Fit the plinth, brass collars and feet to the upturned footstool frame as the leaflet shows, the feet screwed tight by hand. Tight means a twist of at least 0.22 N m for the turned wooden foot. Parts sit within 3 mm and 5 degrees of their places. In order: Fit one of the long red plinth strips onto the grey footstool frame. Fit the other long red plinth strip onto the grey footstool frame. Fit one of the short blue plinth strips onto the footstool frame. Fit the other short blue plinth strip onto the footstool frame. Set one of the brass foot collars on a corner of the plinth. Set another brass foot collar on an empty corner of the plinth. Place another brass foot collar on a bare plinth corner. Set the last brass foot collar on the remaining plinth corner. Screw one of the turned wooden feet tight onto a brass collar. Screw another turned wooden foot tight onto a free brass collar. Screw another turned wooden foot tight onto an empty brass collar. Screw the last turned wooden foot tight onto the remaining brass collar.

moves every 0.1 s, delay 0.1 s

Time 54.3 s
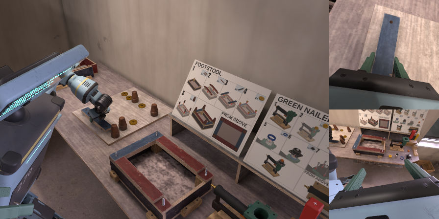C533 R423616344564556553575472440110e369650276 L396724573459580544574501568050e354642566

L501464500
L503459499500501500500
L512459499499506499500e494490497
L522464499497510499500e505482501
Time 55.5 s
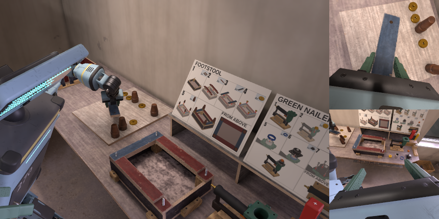C533 R423616344564556553575472440110e369650276 L429699570487587548598504520050e365638568

L538496490496519499500
L535494485497519499500
L532492477497519499500
L529489469497518499500
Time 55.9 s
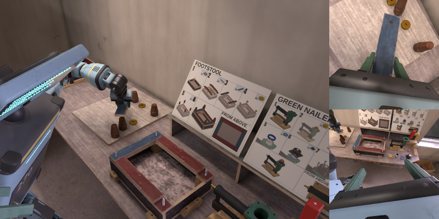C533 R423616344564556553575472440110e369650276 L445698565501590544600503492050e374640569

L524487459497518499500
L519486451498518500500
L514484448498516500500
L511484446498514500500
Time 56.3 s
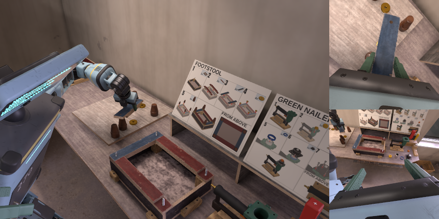C533 R423616344564556553575472440110e369650276 L454692546513591539594501465050e385641568

L509484446499514500500
L508485445499514501500
L510486446499513501500e546499488
L514488447500512500500e549495484
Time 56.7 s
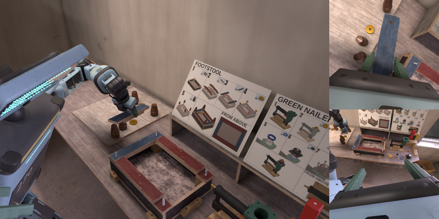C533 R423616344564556553575472440110e369650276 L457685523520592534584501446050e402643564

L519490448500511499500e552497478
L523494449500510499500
L529498452501508499500e551497469
L534501455502507498500e547487465
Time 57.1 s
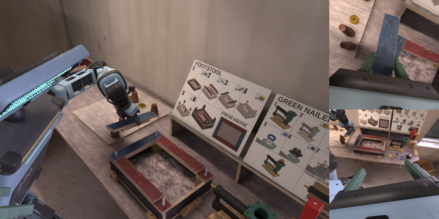C533 R423616344564556553575472440110e369650276 L466682501526591531575501434050e425641552

L538503458502506497500e541483464
L539505461503504497500e537486463
L539508462503503496500e534495462
L539509461503504496500e532499458
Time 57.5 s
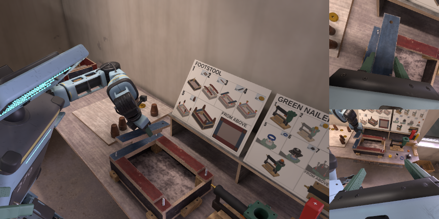C533 R423616344564556553575472440110e369650276 L482684483532589533570502429050e442636535

L537510460503503496500
L535510458503503495500
L532512457504503495500
L530511457504503495500
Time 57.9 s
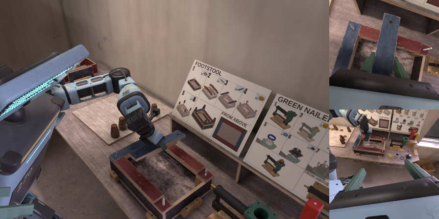C533 R423616344564556553575472440110e369650276 L497688465538585536567501426050e453638515

L527511458503502496500
L524511462503502496500
L519508470503502496500
L513505479
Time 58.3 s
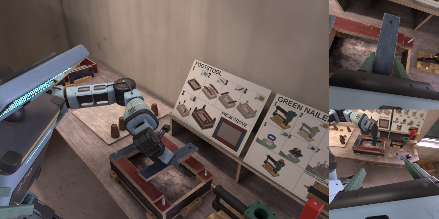C533 R423616344564556553575472440110e369650276 L508693447544581539565501424050e458641496

L507503490
L502501497500500499500
L500500501
L500500501
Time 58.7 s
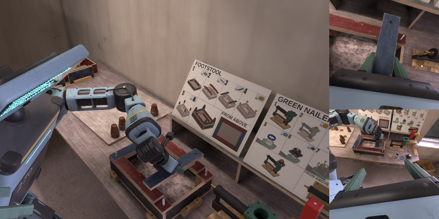C533 R423616344564556553575472440110e369650276 L510694443546579539564501423050e458641493

hold
hold
L506500493
L513501486
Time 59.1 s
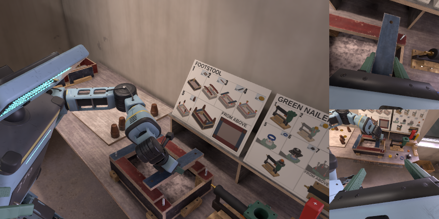C533 R423616344564556553575472440110e369650276 L511694443546579540564501423050e458642492

L517501479
L519501477499501500500
L517502480
L513503486
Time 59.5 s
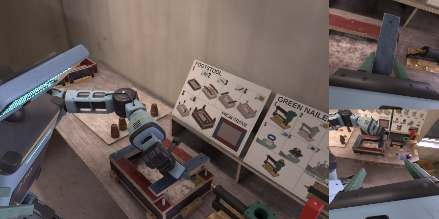C533 R423616344564556553575472440110e369650276 L518695434546580539564501423050e459643480

L507505492
L503507496
L501508499
L500507500
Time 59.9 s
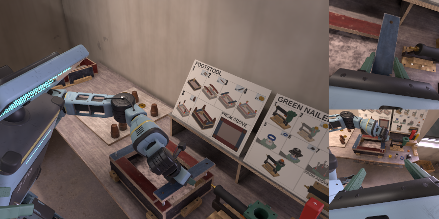C533 R423616344564556553575472440110e369650276 L521697431546580538564500423050e458645477

L500504500
hold
hold
L499500500
L499501500
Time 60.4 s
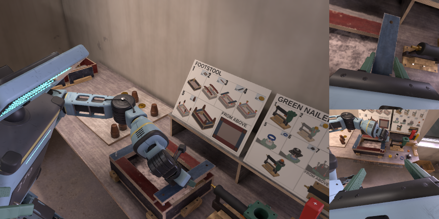C533 R423616344564556553575472440110e369650276 L521699431546580538564500423050e458645477

L500507500
L500513500
L500516500
L500516500
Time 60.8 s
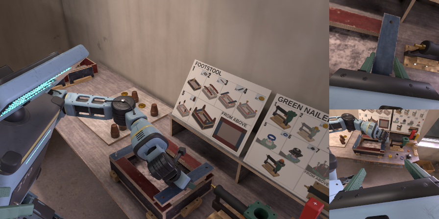C533 R423616344564556553575472440110e369650276 L521704431546580538564500423050e458648476

L500515500
L500514500
L500508500
hold
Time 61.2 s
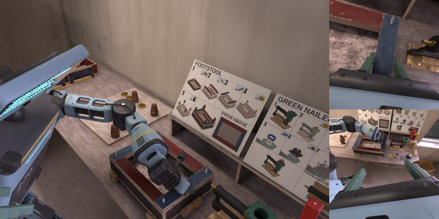C533 R423616344564556553575472440110e369650276 L521709431546580539564500423050e458651475

hold
L499500500500500501516
hold
hold
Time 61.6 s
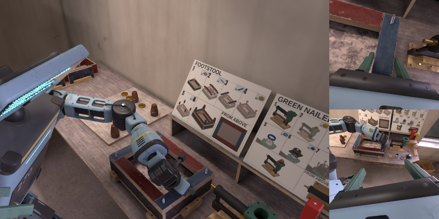C533 R423616344564556553575472440110e369650276 L521709431546580538564501423066e458651475

hold
L500499500
L500490502
L498479505500500500497
L492474514500500499500e503481521
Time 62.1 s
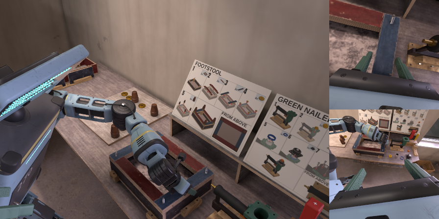C533 R423616344564556553575472440110e369650276 L521707432545580538564501423066e458649477

L485475525
L479485536
L474495543501499500500
L472500545
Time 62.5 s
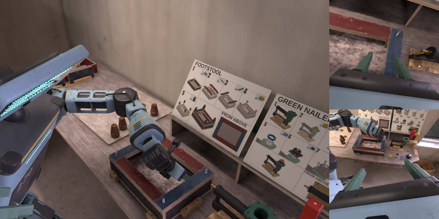C533 R423616344564556553575472440110e369650276 L514698444547580538564500423063e458643495

L471500545500499500500
L471501546
L471501546501499500500
L471501546e480496545
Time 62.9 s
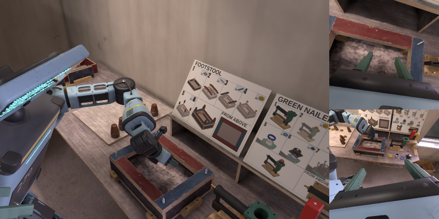C533 R423616344564556553575472440110e369650276 L501698463547579539564500423063e453642517

L472500546e477495544
L472500546500498500500e473497545
L472501546e470499543
L473500547501499500500
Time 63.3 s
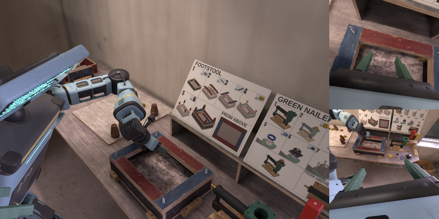C533 R423616344564556553575472440110e369650276 L489698483547579540565500424063e441641536

L474501547
L475500547501499500500
L475500547
L475500548
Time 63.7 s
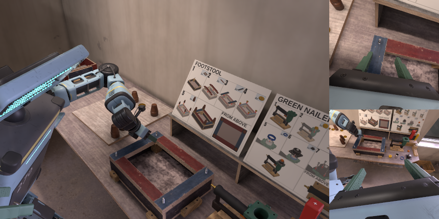C533 R423616344564556553575472440110e369650276 L479698503547578541566500425063e423642553

L475500548501499500500
L476500548
L477500549
L478500550501499499500
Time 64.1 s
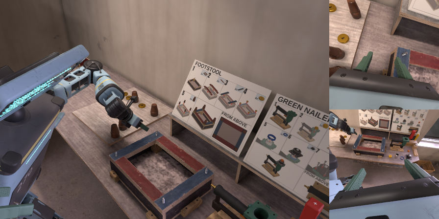C533 R423616344564556553575472440110e369650276 L468698524546578542567500425063e398644565

L478500549
L478499549e437504504
L479499549e439506500
L479499549501499499500e444506496
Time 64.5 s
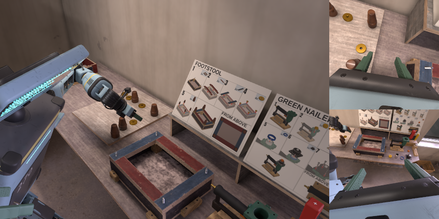C533 R423617344564556553575472440110e369650276 L459698545547577543567500426063e371646568

L478500550e448504492
L479500549e453501490
L480501549e460500489
L484503551501499500500e472500491
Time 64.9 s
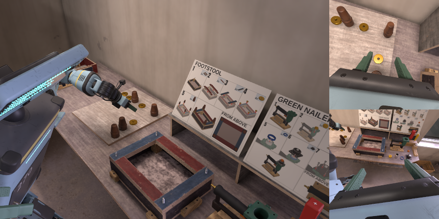C533 R423616344564556553575472440110e369650276 L451698566547577543568500426063e350646565

L490506551e483501494
L501511550e500500500
L511516548e514500505
L520518544e524500508
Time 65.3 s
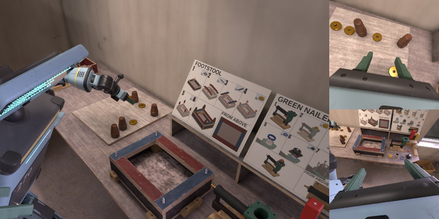C533 R423616344564556553575472440110e369650277 L449702588547577544568500427063e349646564

L525521540e533501510
L525519536e534501509
L523516532
L518513525
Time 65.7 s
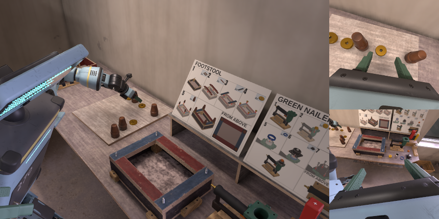C533 R423616344564556553575472440110e369650276 L459710605547577544568500427063e363647567

L514509517501499499500
L507506508
hold
L500500500
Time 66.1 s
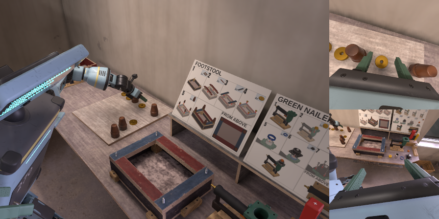C533 R423616344564556553575472440110e369650276 L464714611547576545569500428063e368646568

hold
L500501500
L500507500
L500515500499500500500
L500519500
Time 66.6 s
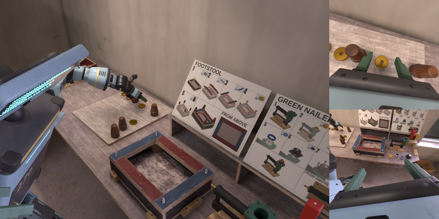C533 R423616344564556553575472440110e369650276 L464716611547576545569500428063e369646568

L500520501
L500518500
L500515500
L500508500
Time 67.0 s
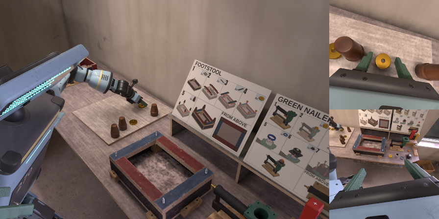C533 R423616344564556553575472440110e369650276 L464724612547576544569499428063e373646568

hold
hold
L500500500500500500475
hold
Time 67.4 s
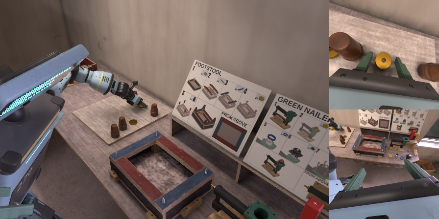C533 R423616344564556553575472440110e369650276 L464725612547576544569499428061e373646568

hold
hold
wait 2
L501489496500501500490
L503477493
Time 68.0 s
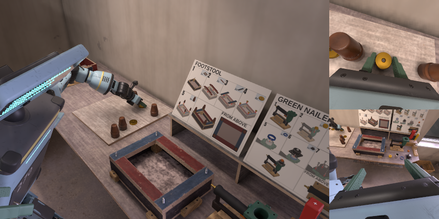C533 R423616344564556553575472440110e369650276 L464725611547576544569499428046e373646568

L505466490500502500500e486501499
L506459488500502500500e485502499
L506456486500503500500e488501500
L507457484500503500500e490499500
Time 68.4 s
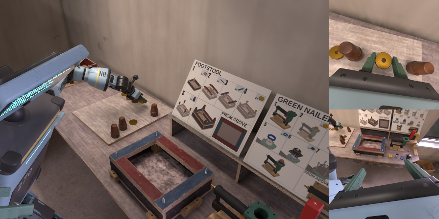C533 R423616344564556553575472440110e369650276 L466710607548576543567499426046e367646568

L508460480500504500500e494500500
L510464473500505500500
L512473463500507500500
L514482454500509500500
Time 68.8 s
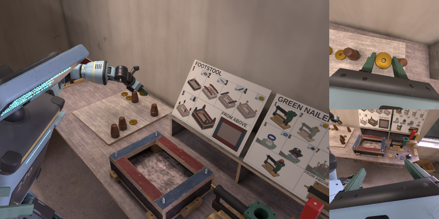C533 R423616344564556553575472440110e369650276 L470693596551576539561500421046e365646568

L515491448500510500500
L516497445500510500500
L516500444500510500500e514500502
L515500445499510500500e516500502
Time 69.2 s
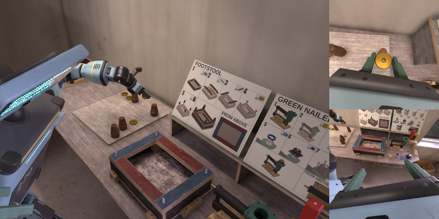C533 R423616344564556553575472440110e369650276 L475690574556576532549500413046e369645568

L515499444499510500500e519499500
L515499444500510500500e523497501
L516500444500511500500e527497499
L517501445500511500500
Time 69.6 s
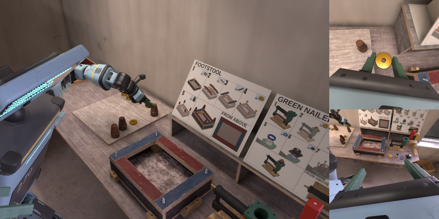C533 R423616344564556553575472440110e369650276 L481690550560576523536500407046e380644568

L518500446500511500500
L519500446500511500500
L521499446500511500500
L523499447500511500500
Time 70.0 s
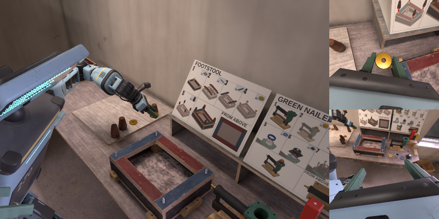C533 R423616344564556553575472440110e369650276 L489690527563576513520500402046e396643566

L525499448499511500500e545493486
L526500448499511500500
L527499450500511500500
L527500450500511500500
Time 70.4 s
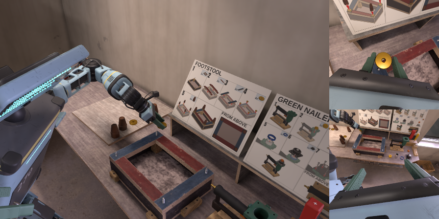C533 R423616344564556553575472440110e369650276 L499690504564577502504500400046e415640558

L529499451500511499500
L530499452500511499500
L531499452500512500500e536496471
L531499452500512500500e535496468
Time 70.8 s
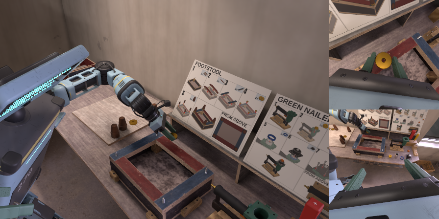C533 R423616344564556553575472440110e369650276 L512690483564577492487500401046e432639546

L532498453500511499500e533496465
L531500454500511500500
L529501457500511500500
L524505462500509500500
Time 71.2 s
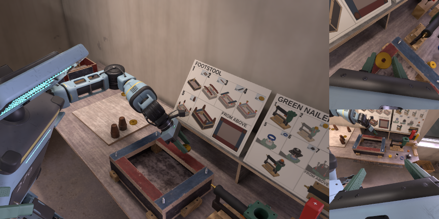C533 R423616344564556553575472440110e369650276 L525690462561577481471500404046e445639530

L517509472500506499500
L510512483500504499500
L504509493
hold
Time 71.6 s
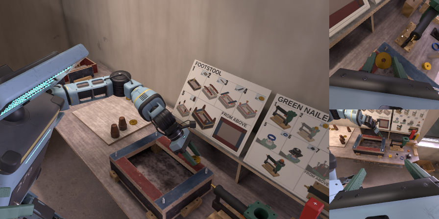C533 R423616344564556553575472440110e369650276 L531694451560577476462500407046e450642523

hold
hold
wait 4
L509500497500500501500
L519501493
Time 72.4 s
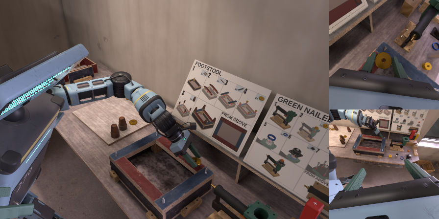C533 R423616344564556553575472440110e369650276 L532694451560577476463500407046e450642522

L523502489501500502500
L522503489501500502500
L516505492
L509509497
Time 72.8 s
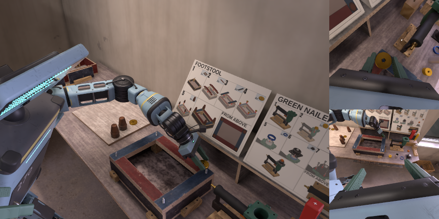C533 R423616344564556553575472440110e369650276 L541695447557579477462500407046e454643511

L503511499
L500512500
L499514500e501503499
L500514500
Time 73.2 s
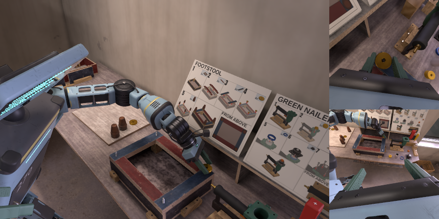C533 R423616344564556553575472440110e369650276 L542701446557579477462500407046e455646510

L500508500
L500502500
hold
hold
L500500500500500500521
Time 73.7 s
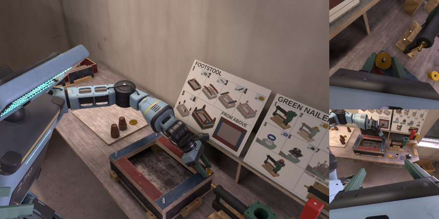C533 R423616344564556553575472440110e369650276 L543704446557578477462500407046e455647510

hold
hold
hold
L499494501
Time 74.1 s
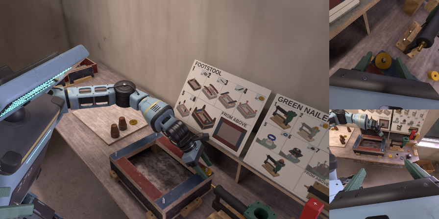C533 R423616344564556553575472440110e369650276 L543704446557578477462500407067e455647510

L498483503
L494475510500498500493
L486474521500495500500
L477481532500493500500
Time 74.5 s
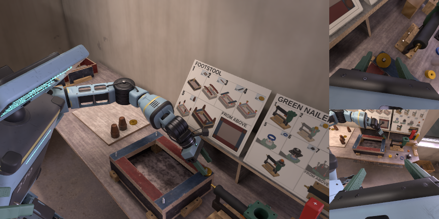C533 R423616344564556553575472440110e369650276 L541696449558578478464500407060e453642516

L471491540500491500500
L468499544500490500500
L467500545500490499500e473496540
L466501545500490499500e470496539
